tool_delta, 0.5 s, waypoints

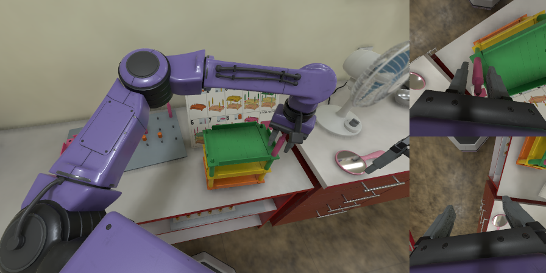R 366 319 132, 0 100 0, -49 0 87, 94. L 223 431 320, -1 100 0, -86 -1 50, 38. Base. Head 27 51. Camera 690, 0 78 63, 100 0 0

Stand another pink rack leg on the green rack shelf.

R500500500 L501512423 B500500500
